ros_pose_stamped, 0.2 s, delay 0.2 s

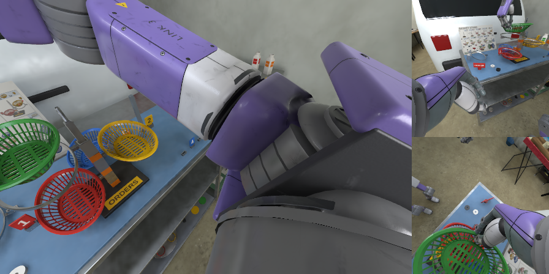R 531 -51 1066, -7 -55 -83, 18 81 -55, 0, tips 16 39 124, 26 50 125, 9 52 124, -10 43 56. L 309 334 947, -17 -47 -87, -94 34 0, 15, tips 15 -32 125, 24 -61 125, 7 -62 125, -10 -40 66. Base. Head -69 44. Camera 128 -76 1278, 27 -67 -69, -93 -37 0
right_pose: {position: {x: 0.5307, y: -0.0506, z: 1.0664}, orientation: {x: -0.095, y: -0.952, z: 0.291, w: 0.007}}
right_gripper: {position: 0.0000}
right_thumb: {thumb_x: 0.0164, thumb_y: 0.0389, thumb_z: 0.1239}
right_index: {index_x: 0.0255, index_y: 0.0501, index_z: 0.1251}
right_middle: {middle_x: 0.0088, middle_y: 0.0518, middle_z: 0.1242}
right_ring: {ring_x: -0.0101, ring_y: 0.0434, ring_z: 0.0555}
left_pose: {position: {x: 0.3091, y: 0.3337, z: 0.9473}, orientation: {x: 0.555, y: -0.790, z: 0.147, w: 0.212}}
left_gripper: {position: 0.0149}
left_thumb: {thumb_x: 0.0155, thumb_y: -0.0316, thumb_z: 0.1248}
left_index: {index_x: 0.0235, index_y: -0.0612, index_z: 0.1253}
left_middle: {middle_x: 0.0066, middle_y: -0.0617, middle_z: 0.1254}
left_ring: {ring_x: -0.0100, ring_y: -0.0399, ring_z: 0.0659}
base: {forward: 0.0000, left: 0.0000, turn_left: 0.000}
head: {pan: -1.196, tilt: 0.761}

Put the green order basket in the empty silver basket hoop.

right_pose: {position: {x: 0.5316, y: -0.0561, z: 1.0323}, orientation: {x: -0.128, y: -0.979, z: 0.159, w: -0.026}}
right_thumb: {thumb_x: 0.0223, thumb_y: 0.0699, thumb_z: 0.1079}
right_index: {index_x: 0.0208, index_y: 0.0390, index_z: 0.1200}
right_middle: {middle_x: 0.0046, middle_y: 0.0389, middle_z: 0.1172}
right_ring: {ring_x: -0.0101, ring_y: 0.0435, ring_z: 0.0554}
left_pose: {position: {x: 0.3093, y: 0.3332, z: 0.9474}, orientation: {x: 0.555, y: -0.791, z: 0.147, w: 0.212}}
left_gripper: {position: 0.0146}
left_thumb: {thumb_x: 0.0154, thumb_y: -0.0313, thumb_z: 0.1247}
left_index: {index_x: 0.0240, index_y: -0.0611, index_z: 0.1257}
left_middle: {middle_x: 0.0066, middle_y: -0.0610, middle_z: 0.1255}
left_ring: {ring_x: -0.0100, ring_y: -0.0399, ring_z: 0.0660}
